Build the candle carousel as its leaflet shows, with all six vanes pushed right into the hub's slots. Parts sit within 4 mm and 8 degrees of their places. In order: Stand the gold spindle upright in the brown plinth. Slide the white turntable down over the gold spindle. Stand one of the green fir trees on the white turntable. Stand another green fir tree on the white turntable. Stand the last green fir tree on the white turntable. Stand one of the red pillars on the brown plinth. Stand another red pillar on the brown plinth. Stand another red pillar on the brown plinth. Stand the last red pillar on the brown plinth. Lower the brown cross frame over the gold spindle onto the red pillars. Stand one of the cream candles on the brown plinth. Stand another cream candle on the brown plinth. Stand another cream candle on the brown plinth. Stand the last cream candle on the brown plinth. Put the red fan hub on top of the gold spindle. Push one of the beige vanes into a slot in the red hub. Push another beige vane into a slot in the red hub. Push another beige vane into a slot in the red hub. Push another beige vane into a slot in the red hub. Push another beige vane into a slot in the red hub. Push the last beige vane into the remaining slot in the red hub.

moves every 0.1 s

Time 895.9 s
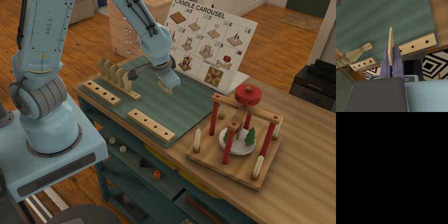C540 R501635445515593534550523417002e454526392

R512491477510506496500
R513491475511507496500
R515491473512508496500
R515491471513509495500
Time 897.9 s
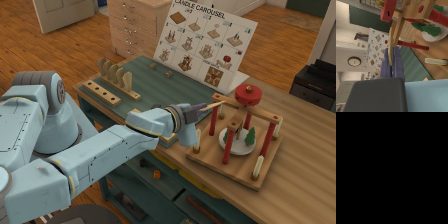C540 R528621398577516561523583449002e432599310

R512500499508505497500
R509501501504503498500
hold
hold
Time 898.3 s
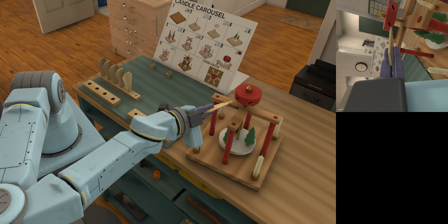C540 R532621398582507557523587456002e435608309

hold
hold
R503498502500501500500
R507497504
R507498505
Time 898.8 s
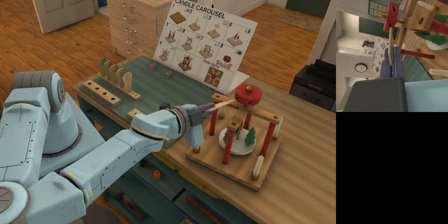C540 R534620398582507556523587455002e437607309

R506499504
R505499503
R505499503
R505500503
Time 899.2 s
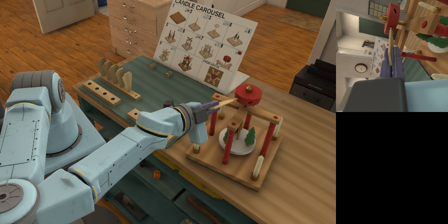C540 R536620400582507556523587456002e440606310

R505500503
hold
R501500500
hold
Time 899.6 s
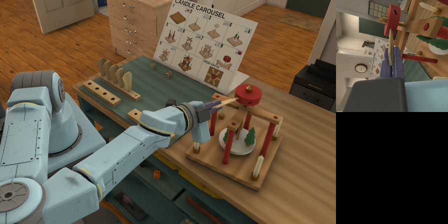C540 R537620400582507556523587455002e442606311

hold
R504500502
R507500504
R508500505
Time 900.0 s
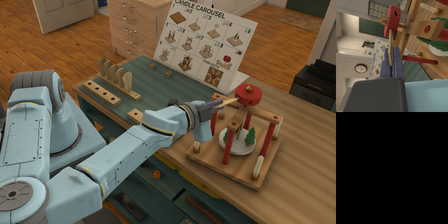C540 R539620401582507556523587456002e444606311

R506500504
R503500501
R500500499
hold
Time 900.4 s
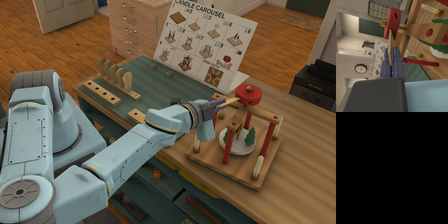C540 R541620402582507556523587456002e446606312

hold
hold
R500500500500500500513
hold
